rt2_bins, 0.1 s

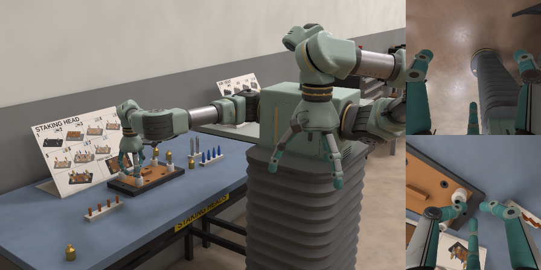R 288 -581 95, 0 0 -100, 100 6 0, 27, tips 0 -21 146, 18 10 146, -20 11 146. L 486 230 366, 0 0 -100, 51 -86 0, 142, tips 0 82 147, 71 -41 147, -71 -41 147. Base. Camera 1261 570 698, -74 -61 -30, -63 78 -2

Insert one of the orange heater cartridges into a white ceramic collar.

0 146 133 127 128 128 128 219 128 129 127 126 127 127 130 127 127 128 128 128 128 128 128 0 128 128 128 128 128 128 128 128 128 128 128 128
